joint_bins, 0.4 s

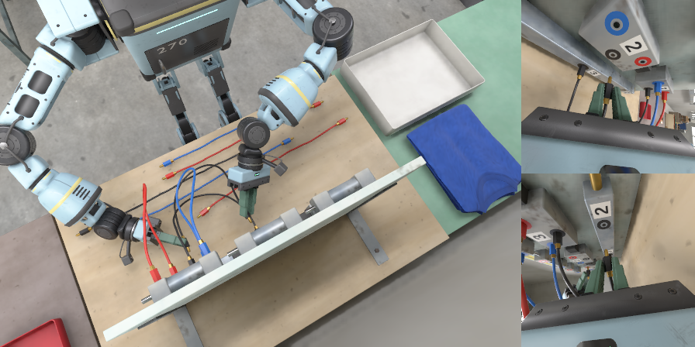R joints 96 59 -111 84 -129 -36 -66, 613 -276 930, 67 74 -6, 1 -8 -100, 15. L joints 119 12 -107 88 -136 42 -57, 634 -79 1023, 69 -45 -57, 3 -77 64, 15. Torso joints 446. Base. Camera 783 -145 1853, -26 17 -95, 47 88 3

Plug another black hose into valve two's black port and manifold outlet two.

128 115 131 118 130 132 129 1 128 128 128 128 128 128 128 1 128 128 128 128
